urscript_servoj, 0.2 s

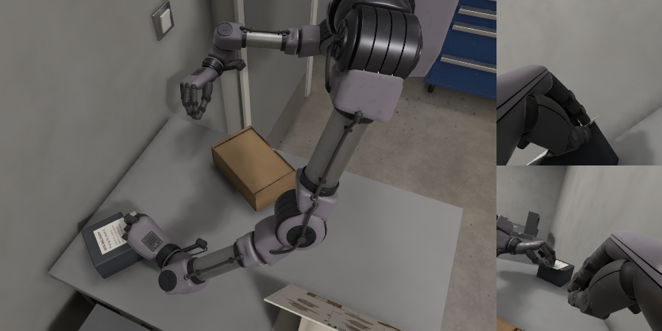R joints -6 10 103 81 -66 -54, 420 -102 162, 7 67 -74, 59 57 57, 0, tips 15 41 124, 21 51 125, 5 49 125, -12 41 60, -27 39 55. L joints 11 17 51 133 -54 -125, 543 214 79, 67 -48 -56, -46 33 -83, 0, tips 15 -40 123, 21 -54 126, 5 -56 125, -12 -41 58, -27 -38 53. Torso joints 691. Base. Camera 162 747 1012, 9 -62 -78, -100 -8 -5
servoj([-0.0966, 0.1807, 1.7919, 1.4159, -1.1433, -0.9460]) # right
rq_move(255) # right
set_thumb([0.015, 0.041, 0.124]) # right
set_index([0.021, 0.051, 0.125]) # right
set_middle([0.005, 0.049, 0.125]) # right
set_ring([-0.012, 0.041, 0.060]) # right
set_little([-0.027, 0.039, 0.055]) # right
servoj([0.1979, 0.2913, 0.8857, 2.3271, -0.9426, -2.1887]) # left
rq_move(254) # left
set_thumb([0.015, -0.040, 0.123]) # left
set_index([0.021, -0.054, 0.126]) # left
set_middle([0.005, -0.056, 0.125]) # left
set_ring([-0.012, -0.041, 0.058]) # left
set_little([-0.027, -0.038, 0.053]) # left
set_torso([0.691])
set_base([0.000, 0.000, 0.0000])

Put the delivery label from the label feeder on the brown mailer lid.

servoj([-0.0992, 0.1824, 1.7942, 1.4168, -1.1428, -0.9453]) # right
set_thumb([0.015, 0.044, 0.123]) # right
set_index([0.021, 0.049, 0.125]) # right
set_middle([0.005, 0.049, 0.124]) # right
set_ring([-0.011, 0.041, 0.059]) # right
set_little([-0.027, 0.038, 0.054]) # right
servoj([0.1687, 0.2884, 0.9369, 2.3089, -0.9129, -2.1674]) # left
rq_move(255) # left
set_thumb([0.017, -0.057, 0.116]) # left
set_index([0.020, -0.042, 0.121]) # left
set_middle([0.005, -0.048, 0.121]) # left
set_ring([-0.012, -0.042, 0.056]) # left
set_little([-0.027, -0.039, 0.051]) # left
